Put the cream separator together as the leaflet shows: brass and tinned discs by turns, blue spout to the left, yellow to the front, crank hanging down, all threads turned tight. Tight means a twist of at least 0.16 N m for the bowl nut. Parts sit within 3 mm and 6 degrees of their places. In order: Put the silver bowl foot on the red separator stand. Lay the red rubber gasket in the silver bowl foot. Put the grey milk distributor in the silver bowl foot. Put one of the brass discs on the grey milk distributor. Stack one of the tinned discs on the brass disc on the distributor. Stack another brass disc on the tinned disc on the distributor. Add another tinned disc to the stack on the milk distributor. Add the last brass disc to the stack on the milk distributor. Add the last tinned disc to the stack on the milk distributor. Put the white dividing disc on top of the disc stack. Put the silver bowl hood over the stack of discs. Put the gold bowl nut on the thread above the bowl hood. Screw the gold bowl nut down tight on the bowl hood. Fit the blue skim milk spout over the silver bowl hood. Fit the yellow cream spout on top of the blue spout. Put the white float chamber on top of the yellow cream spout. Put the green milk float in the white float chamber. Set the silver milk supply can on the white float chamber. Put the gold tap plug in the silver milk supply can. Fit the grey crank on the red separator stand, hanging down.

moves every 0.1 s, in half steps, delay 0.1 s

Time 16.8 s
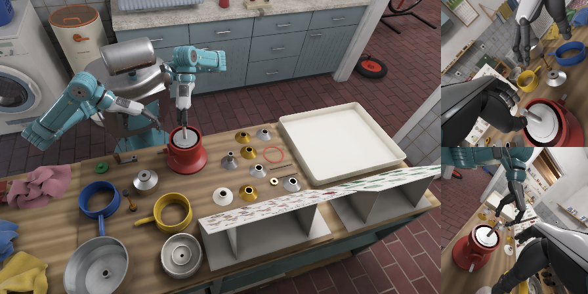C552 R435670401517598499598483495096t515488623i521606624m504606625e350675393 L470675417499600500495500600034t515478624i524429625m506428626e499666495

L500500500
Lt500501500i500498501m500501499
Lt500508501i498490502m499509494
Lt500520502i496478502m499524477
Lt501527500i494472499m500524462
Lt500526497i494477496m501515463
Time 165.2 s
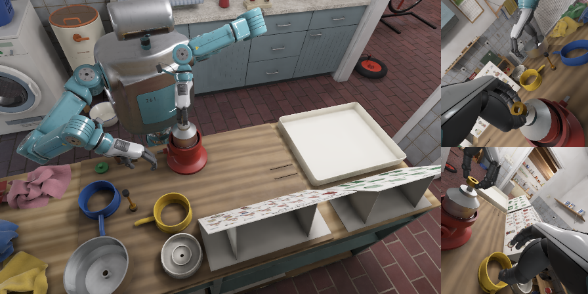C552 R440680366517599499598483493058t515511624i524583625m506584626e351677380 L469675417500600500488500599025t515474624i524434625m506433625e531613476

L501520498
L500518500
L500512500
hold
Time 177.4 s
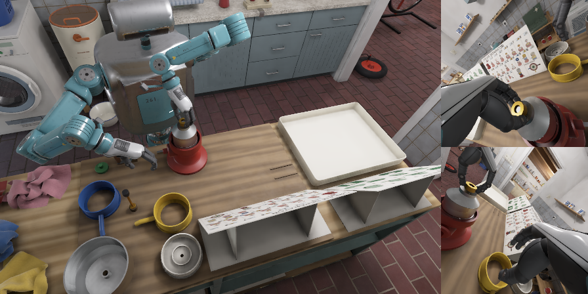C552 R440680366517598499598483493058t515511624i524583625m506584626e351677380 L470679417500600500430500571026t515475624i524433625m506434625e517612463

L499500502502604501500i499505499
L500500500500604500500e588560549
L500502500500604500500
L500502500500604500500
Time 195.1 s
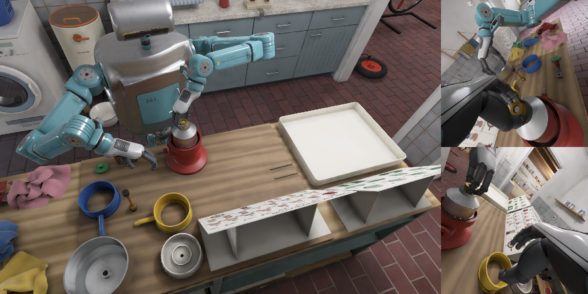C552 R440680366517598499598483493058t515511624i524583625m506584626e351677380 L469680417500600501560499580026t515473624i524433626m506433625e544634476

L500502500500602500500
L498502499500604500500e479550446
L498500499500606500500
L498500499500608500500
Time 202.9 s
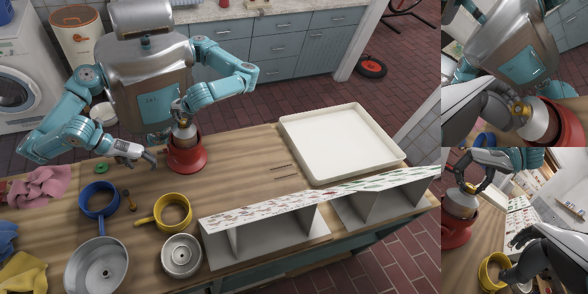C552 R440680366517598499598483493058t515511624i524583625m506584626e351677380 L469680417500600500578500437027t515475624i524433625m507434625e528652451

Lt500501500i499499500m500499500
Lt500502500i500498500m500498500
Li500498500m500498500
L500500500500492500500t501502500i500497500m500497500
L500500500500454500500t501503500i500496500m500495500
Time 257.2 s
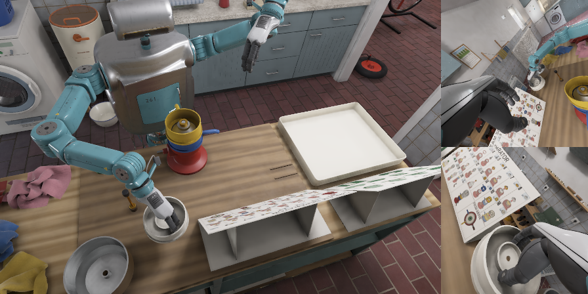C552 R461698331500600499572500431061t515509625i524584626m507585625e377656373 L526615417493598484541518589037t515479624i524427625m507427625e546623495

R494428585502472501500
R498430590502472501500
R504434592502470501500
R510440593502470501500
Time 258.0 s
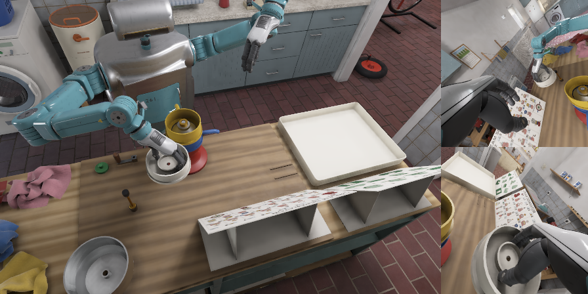C552 R463672369500600499594499466061t515509625i524584626m507585625e369644375 L526615417493598484541518589037t515479624i524427625m507427625e546623495

R525468604502472501500
R525474604503470499500
R524480606503470499500
R520488606500472500500
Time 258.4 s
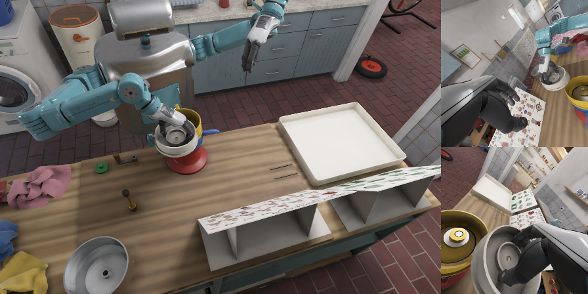C552 R468666391500600500599500487061t515509625i524584626m507585625e375639376 L526615417493598484541518589037t515479624i524427625m507427625e546623495

R515496606500472500500
R508508598500474500500e529488504
R500518586502476501500
R496526557502484501500
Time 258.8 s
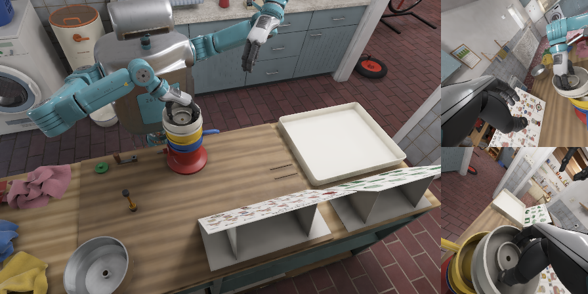C552 R470666412500600499600500506061t515509625i524584626m507585625e383636377 L526615417493598484541518589037t515479624i524427625m507427625e546623495

R497528530503490499500
R498520508
hold
hold
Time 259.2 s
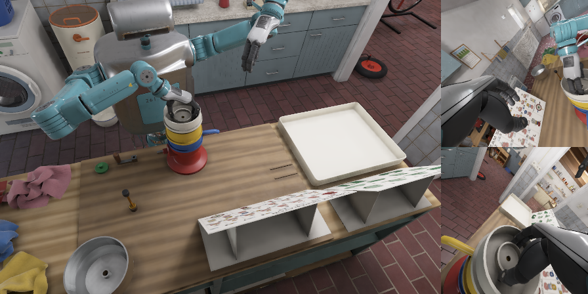C552 R470670418500600500599500512061t515509625i524584626m507585625e385638376 L526615417493598484541518589037t515479624i524427625m507427625e546623495

R500498500
hold
R500502500t500517499
R500510500498500499500
R500516500
R498520499
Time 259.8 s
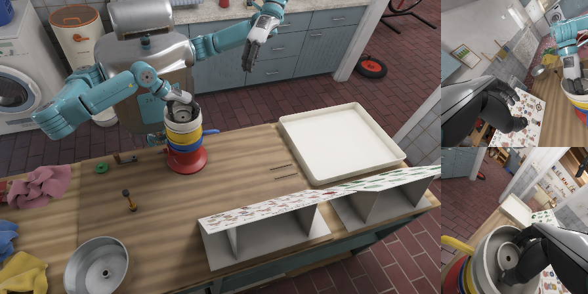C552 R470671418500600500599500512061t515509625i524584626m507585625e385638376 L526615417493598484541518589037t515479624i524427625m507427625e546623495

R498516499
R500508500
hold
hold
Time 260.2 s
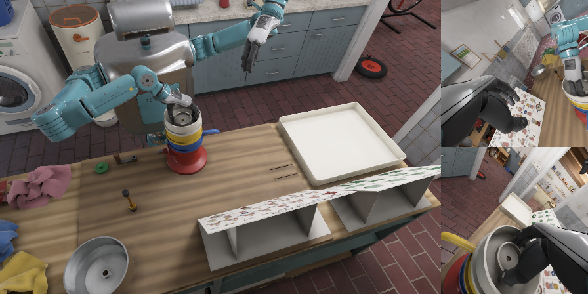C552 R469674418501600500599499512061t515509625i524584626m507585625e385640376 L526615417493598484541518589037t515479624i524427625m507427625e546623495

Rt500509500i500496500m500496500
Rt501500500i500500501m500499500
Rt500499500i500501500m500501500
Rt500499500i500502500m500502500
Rt500498500i500502500m500502500
Ri500502500m500502500
Ri500502500m500502500
Rm500501500
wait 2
R500478500i500501499
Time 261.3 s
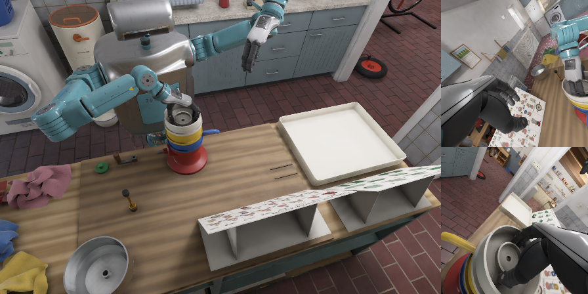C552 R470674418501600500599499512068t515505625i524587626m507588625e385640376 L526615417493598484541518589037t515479624i524427625m507427625e546623495

R500456500
R493440501498496499500
R480438504498488499500t500502500i500498500m500497500
R455442506500478500500t500507500i500492500m500492500
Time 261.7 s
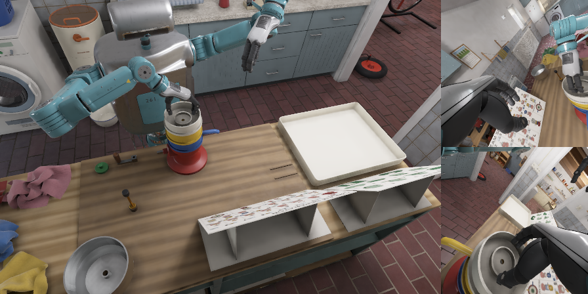C552 R469665418501600499599499515068t515505625i524588625m507588625e385636377 L526615417493598484541518589037t515479624i524427625m507427625e546623495

R433452507501468503500t500511500i500487500m500488500e454498499
R414466505499462502500t500511500i500488500m500488500e440510497
R406478503500460500500t500510500i500495500m500495500e432524495
R402496497502460501500t500508500i500495500m500495500e429536496
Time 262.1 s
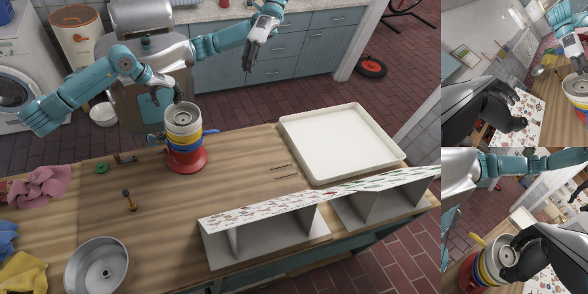C552 R454656419501600499593499537045t515516625i524575625m507575625e376636377 L526615417493598484541518589037t515479624i524427625m507427625e546623495

R402510492501462503500t500503500
R404524489501462503500t500499500i500499500m500499500
R407536486501460503500t500505499i500498500m500497499
R413546484501460503500t500502500i500499500m500499500
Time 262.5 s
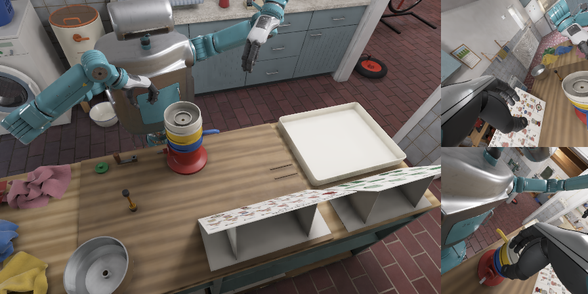C552 R434658417502600499579499561038t515520625i524572625m507573625e361644377 L526615417493598484541518589037t515479624i524427625m507427625e546623495

R417552484501460503500t500505499i500498500m500498500
R421558481499460502500t500499500i500500501m500500501
R423564480499460502500i500501500e433536531
R427568482501460503500m500501500
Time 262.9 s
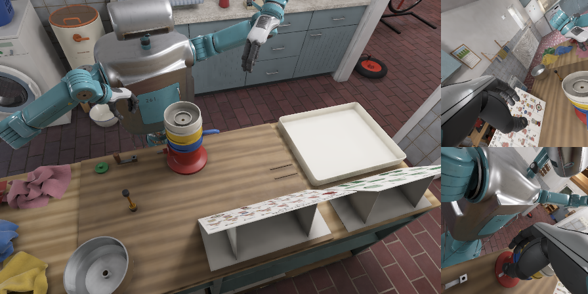C552 R417669414502600500559499581033t515524624i524571626m507571626e346655380 L526615417493598484541518589037t515479624i524427625m507427625e546623495

R430570481501460503500
R434572481499462502500
R437574480499462502500
R440576481499460502500i500499500
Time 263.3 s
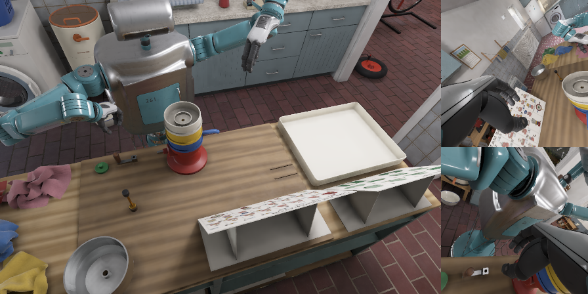C552 R403684410501600500534499594035t515522624i524572625m507572625e333661388 L526615417493598484541518589037t515479624i524427625m507427625e546623494

R443578480499460502500
R445580481499462502500
R447582482499462502500
R451582482499460502500
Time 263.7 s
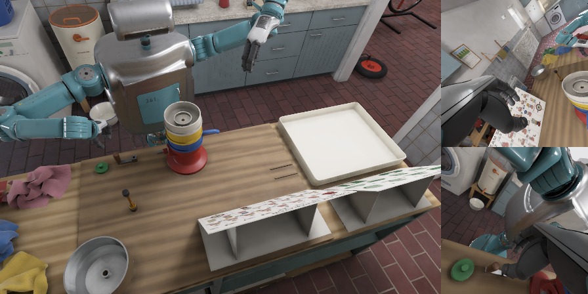C552 R391701406500600501507499600034t515522624i524571625m507572625e326664394 L526615417493598484541518589037t515479624i524427625m507427625e546623494

R454582481499460502500
R459578483498464499500
R464570488498468499500
R474556490497478501500
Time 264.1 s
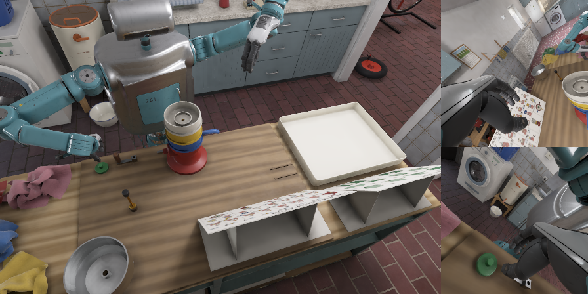C552 R381718402500600501479499598034t515522624i524571625m507572625e323666397 L526615417493598484541518589037t515479624i524427625m507427625e546623494

R483542494499488502500
R493522497500494500500
hold
hold
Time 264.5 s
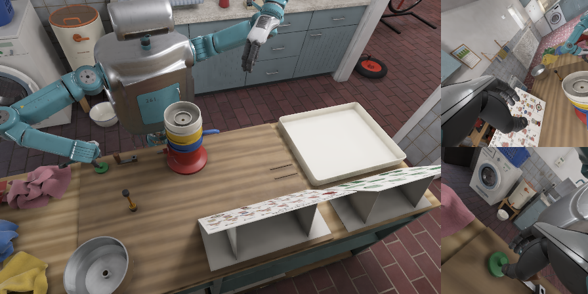C552 R378725401500600501471499596034t515522624i524571625m507572625e323668398 L526615417493598484541518589037t515479624i524427625m507427625e546623494

R501518498
R503536495
R502540496
R501532498
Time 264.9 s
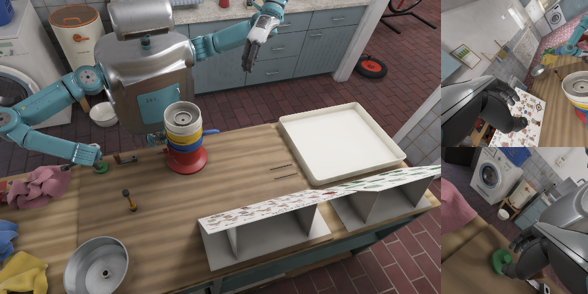C552 R378730400500600501471499596034t515522624i524571625m507572625e324669397 L526615417493598484541518589037t515479624i524427625m507427625e546623494

R500518500
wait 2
Rt500503500i500498500m500497500
Rt500505500i500495500m500495500
Rm500495500
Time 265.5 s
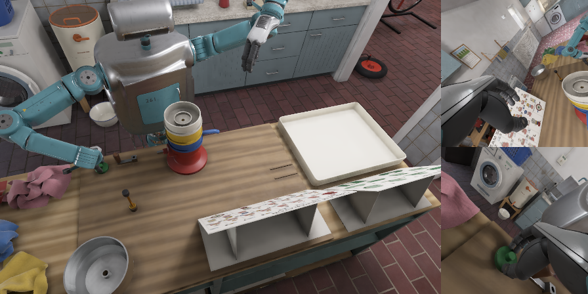C552 R378733400500600500471500596033t515523624i524570625m507571625e324671397 L526615417493598484541518589037t515479624i524427625m507427625e546623494

Rt500504500i500495500m500495500
Rt500504500i500495500m500495500
Rt500504500i500495500m500495500
Rt500504500i500495500m500494500
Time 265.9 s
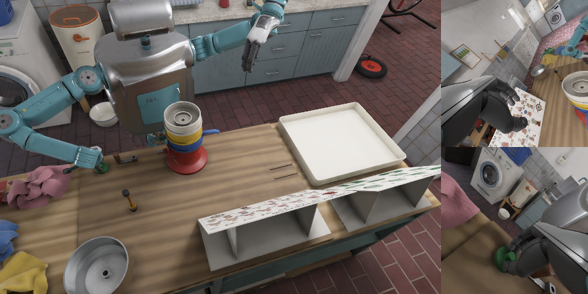C552 R378733400500600500471500596021t515528624i524564625m507565626e324671397 L526615417493598484541518589037t515479624i524427625m507427625e546623494

Rt500504500i500495500m500494500
Rt500504500i500495500m500494500
Rt500499500i500495500m500499500
Rt500504499i499499500m500498499
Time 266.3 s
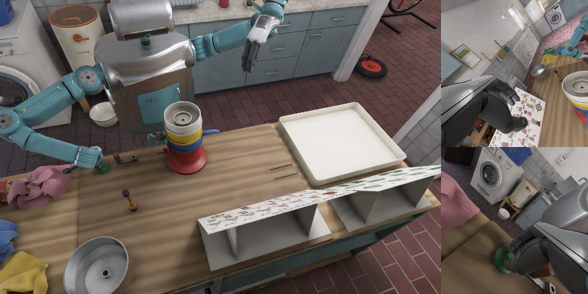C552 R378733400500600500471500596013t515531625i524559626m507559626e324671397 L526615417493598484541518589037t515479624i524427625m507427625e546623494

Rt501509498i499498499m499497498
Rt501511497i499498498m499496498
Rt501508497
Rt500508498i499495499m500495498
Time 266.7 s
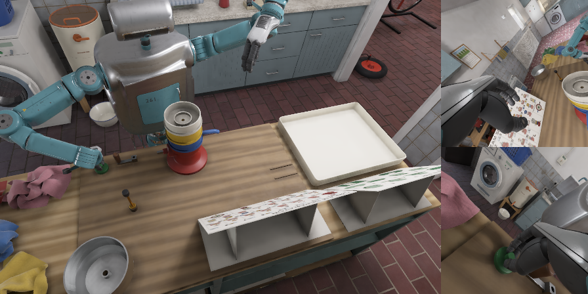C552 R378733400500600500471500596011t515532624i524559626m506558626e324671397 L526615417493598484541518589037t515479624i524427625m507427625e546623494

Ri499495499
hold
hold
R500478500t500510497
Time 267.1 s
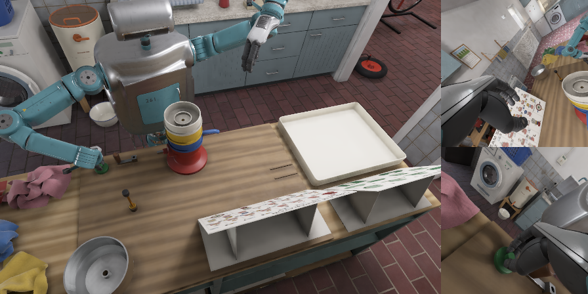C552 R378733400500600500471500596011t515532624i524558626m506558625e324671397 L526615417493598484541518589037t515479624i524427625m507427625e546623494

R502452501500502500500
R507428503500508500500i499495498
R514414509500516500500t501510497m500495498
R523406513500526500500t501511497i499494498m500494498
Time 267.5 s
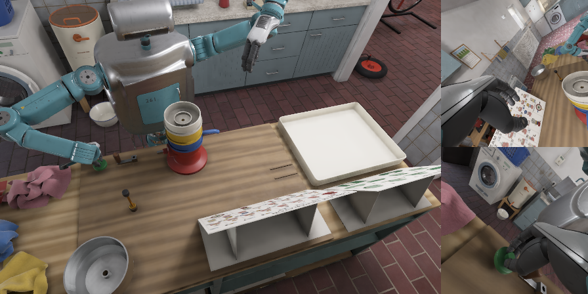C552 R379724400500600500473500596011t515533624i524558626m506558626e323668397 L526615417493598484541518589037t515479624i524427625m507427625e546623494

R535404516500534500500
R544406520500538500500e509482489
R549410523502538501500e517484482
R555414523502540501500
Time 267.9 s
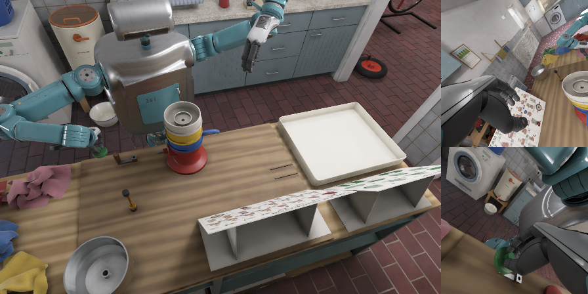C552 R386704404500600499495501600010t515533624i524558625m507558626e324664397 L526615417493598484541518589037t515479624i524427625m507427625e546623494

R561418526503540499500
R567420526501538498500
R571424528501538498500
R575428528503540499500
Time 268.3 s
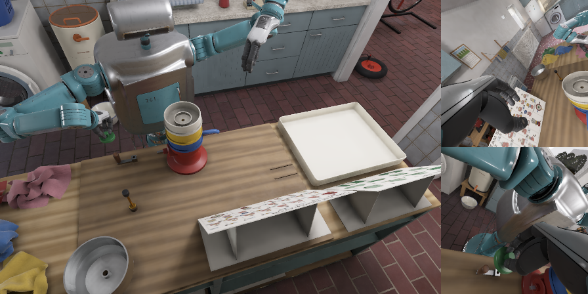C552 R398687409500600499522501597010t515533624i524558625m507558626e330662390 L526615417493598484541518589037t515479624i524427625m507427625e546623495

R579430525503538499500
R581434524500534500500e572464458
R584436523500530500500e579458462
R587438522501518498500e593456466
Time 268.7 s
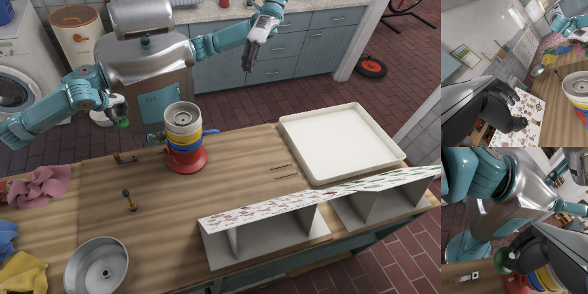C552 R414672414499600500547501588010t515533624i524558625m507558626e344658381 L526615417493598484541518589037t515479624i524427625m507427625e546623495

R592442520
R595446517501502498500
R596448516
R597450509
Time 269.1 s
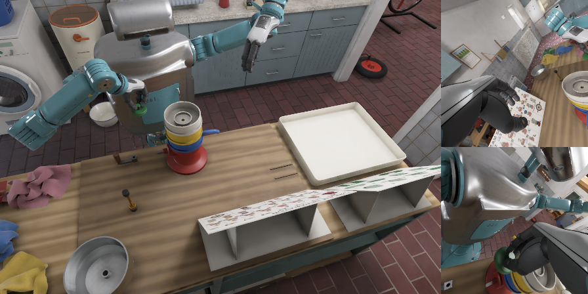C552 R433660419499600500554500584010t515533624i524558625m507558626e366648375 L526615417493598484541518589037t515479624i524427625m507427625e546623494

R599454506
R602464498e590462515
R602476494
R589502488
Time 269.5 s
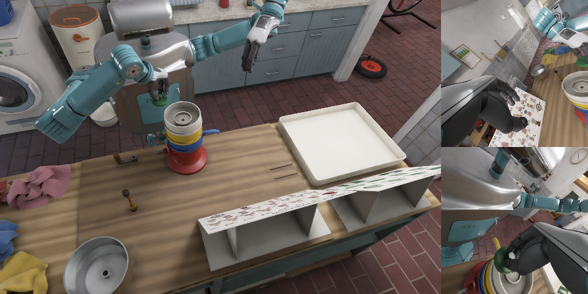C552 R453650420499600501555500584010t515533624i524558625m507558626e388640376 L526615417493598484541518589037t515479624i524427625m507427625e546623495

R573530485
R546558486
R521572492
R503566497e490534489
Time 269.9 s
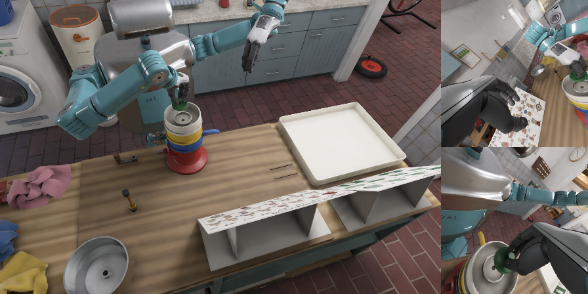C552 R469655418499600501555500584010t515533624i524558625m507558626e399641378 L526615417493598484541518589037t515479624i524427625m507427625e546623495

R500548500e486522491
R500524500
R500508500
hold
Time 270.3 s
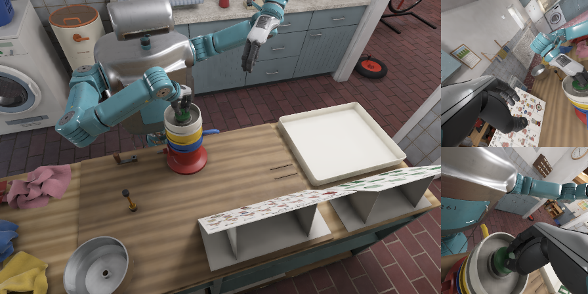C552 R470665418500600500555500584010t515533624i524558625m507558626e397647376 L526615417493598484541518589037t515479624i524427625m507427625e546623495

hold
hold
R500508500
R501518498498500499500
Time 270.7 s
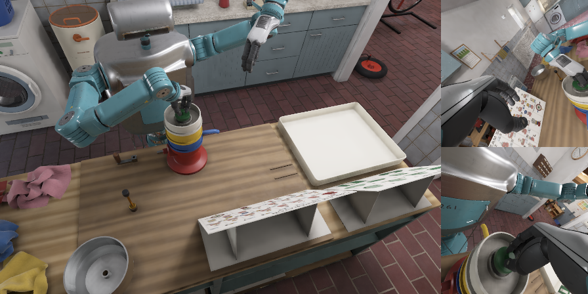C552 R470665418500600500555500584010t515533624i524558625m507558626e397647376 L526615417493598484541518589037t515479624i524427625m507427625e546623495

R501524498
R500522500
R500514500
hold
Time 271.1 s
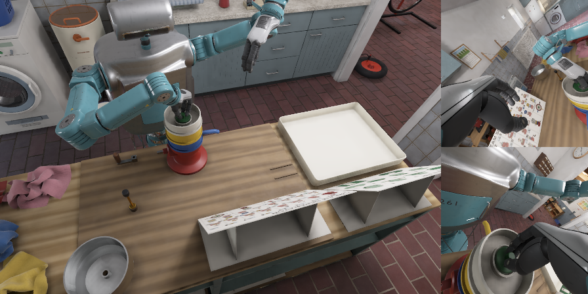C552 R470670417500600499555500584010t515533624i524558625m507558626e397649376 L526615417493598484541518589037t515479624i524427625m507427625e546623495

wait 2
Rt500506498i499497499m500497498
Rt500501500i500499500m500499500
Rt500499500i500501500m500501500
Rt500499500i500502500m500502500
Rt500498500i500503500m500503500
Rt500498500i500503500m500503500
Rt500493500i500508500m500509500
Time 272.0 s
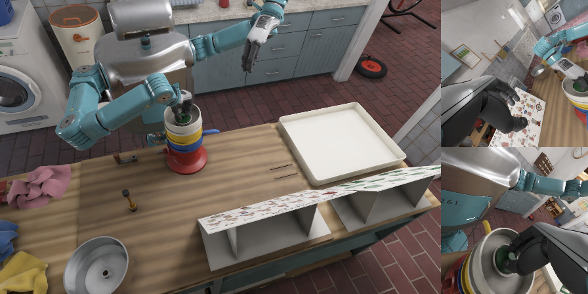C552 R470670417500600499555500584015t515530625i524560626m507560626e397650376 L526615417493598484541518589037t515479624i524427625m507427625e546623495

Rt500496500
Rm500505500
hold
hold
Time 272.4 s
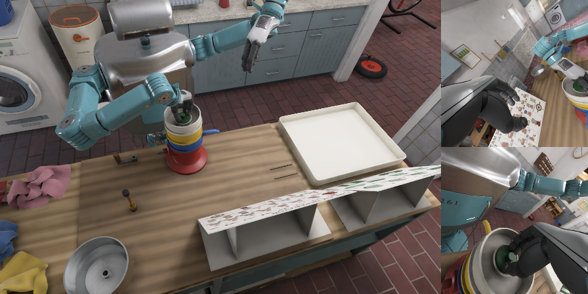C552 R470670417500600499555500584028t515525625i524568626m507568626e397650376 L526615417493598484541518589037t515479624i524427625m507427625e546623495

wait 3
R500478500
R501458498t500499500i500501500m500501500
R496452485500508500500t500494500i500506500m500506500
R490460465499518502500
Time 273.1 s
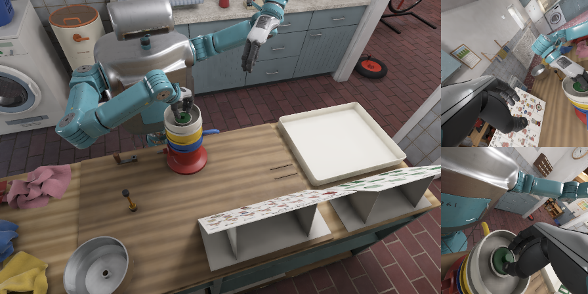C552 R470666417501600499555500584028t515525625i524568626m507568626e397647376 L526615417493598484541518589037t515479624i524427625m507427625e546623495

R479470440499528502500
R472476423499534502500
R467484414499538502500e437488493
R464490411497540501500
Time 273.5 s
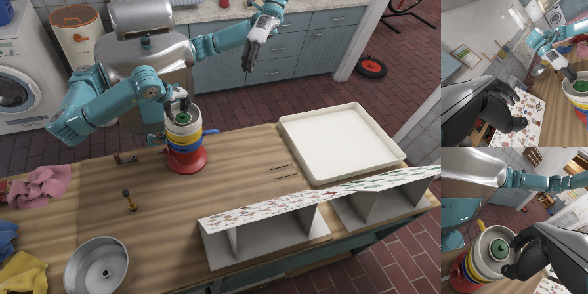C552 R466659406499600499569501573039t515520625i524574626m507574626e390644375 L526615417493598484541518589037t515479624i524427625m507427625e546623495

R462496410497540501500
R460500411499538502500
R459504413499538502500
R459508413499540502500
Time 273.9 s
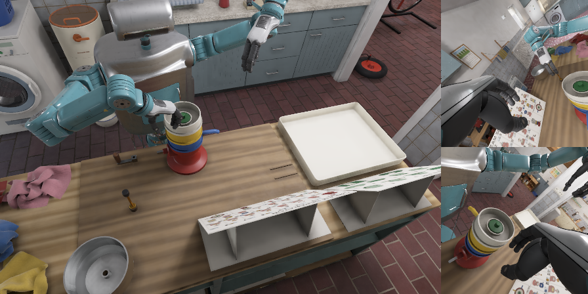C552 R458658387498600499586502550040t515519625i524574626m507574626e378644375 L526615417493598484541518589037t515479624i524427625m507427625e546623495

R458512415499540502500e450504503
R458516415498538504500e455500506
R458518415498538504500
R459522417499538502500
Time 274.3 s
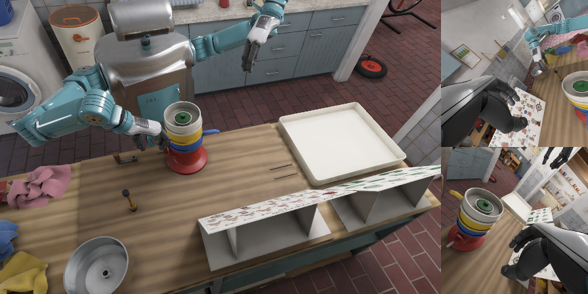C552 R449660369496600499597504524040t515519625i524574626m507574626e367645375 L526615417493598484541518589037t515479624i524427625m507427625e546623494

R457528416499540502500
R457530416499540502500
R458532419499540502500
R459534422499538502500
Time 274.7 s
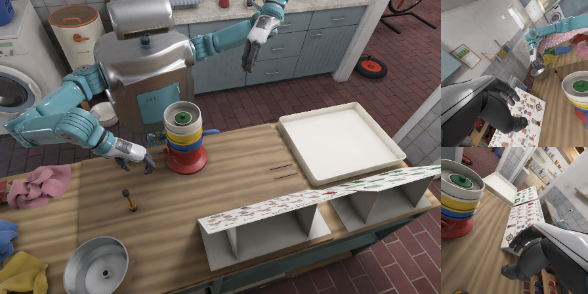C552 R441665353495600501600505499040t515519625i524574626m507574626e360647376 L526615417493598484541518589037t515479624i524427625m507427625e546623495

R460538420498538504500
R460542420498540504500
R459544422499540502500e488508501
R460546424499538502500e490508502
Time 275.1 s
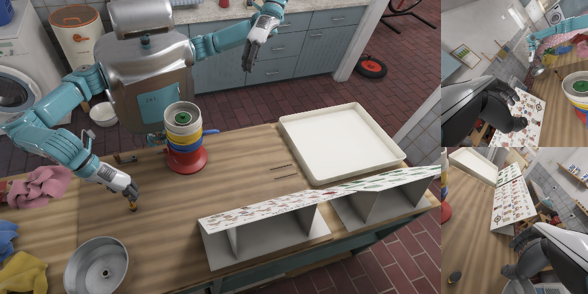C552 R432674335493600502594507467040t515519625i524574626m507574626e357650377 L526615417493598484541518589037t515479624i524427625m507427625e546623495

R462546425499538502500e496510500
R464550426499538502500
R464554426500540500500
R465556429500540500500
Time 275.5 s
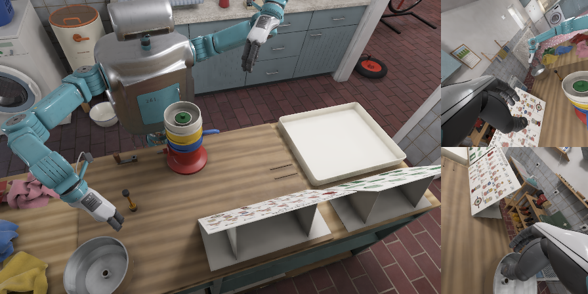C552 R423684319493600505582508443040t515519625i524574626m507574626e356653376 L526615417493598484541518589037t515479624i524427625m507427625e546623494

R466558431501538503500
R469560433501538503500
R476560438499536502500
R478556448499532502500
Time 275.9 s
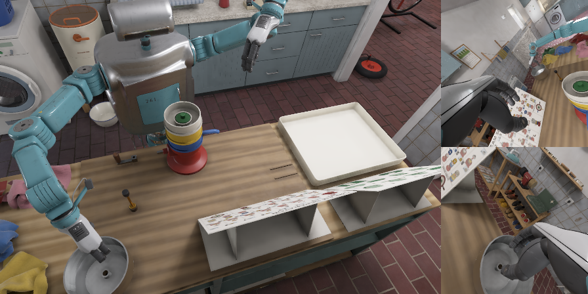C552 R416696304494599508562510422040t515519625i524574626m507574626e361656375 L526615417493598484541518589037t515479624i524427625m507427625e546623494

R484546462499524502500
R492534474500518500500
R497518488
hold
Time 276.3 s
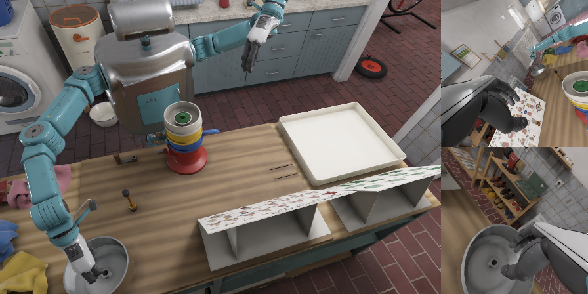C552 R413706296495599510546511412040t515519625i524574626m507574626e367660374 L526615417493598484541518589037t515479624i524427625m507427625e546623494

hold
R502500501
hold
hold
R500522500
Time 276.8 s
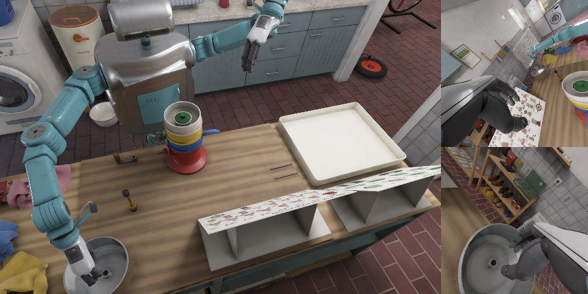C552 R413706295495599509545511411040t515519625i524574626m507574626e367660374 L526615417493598484541518589037t515479624i524427625m507427625e546623494

R500548500
R501572498500502500500e501526503
R501582498e505530503
R500582500e508534502
